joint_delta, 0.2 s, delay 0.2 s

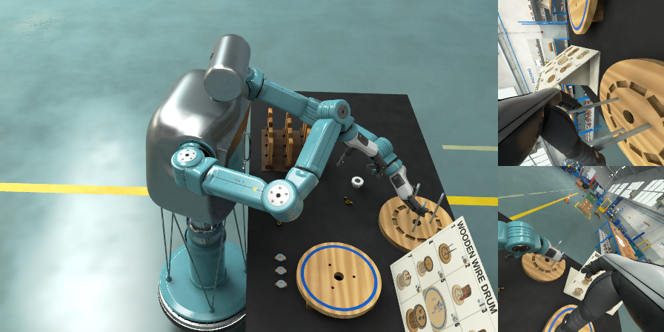R joints 102 20 -62 95 -120 106 -117, 537 -71 1185, 0 0 -100, 100 0 0, 96, tips 15 -12 123, 21 106 124, 4 106 125. L joints 76 8 -62 49 48 -34 -53, 761 52 981, 76 20 -61, -26 97 0, 85, tips 16 6 124, 21 -99 125, 4 -90 125. Torso joints 306. Base. Camera 477 -1136 2157, -18 70 -69, 96 28 2

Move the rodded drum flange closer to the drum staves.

L500500500500500500500482t500484502i500511502m500507500 B500500500
